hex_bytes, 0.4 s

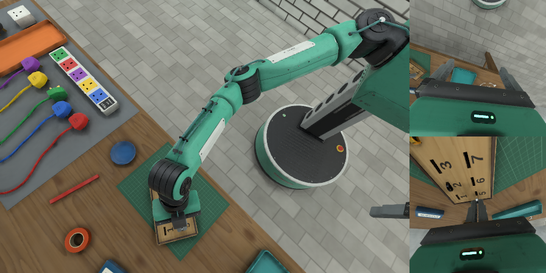R -13 602 -39, 11 86 -49, 97 0 23, 5. L 432 387 -36, 0 100 0, 83 0 -55, 110. Camera 660, 8 93 36, 100 -9 0

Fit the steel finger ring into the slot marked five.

82A7FD847800800800FFF800800800800800800000
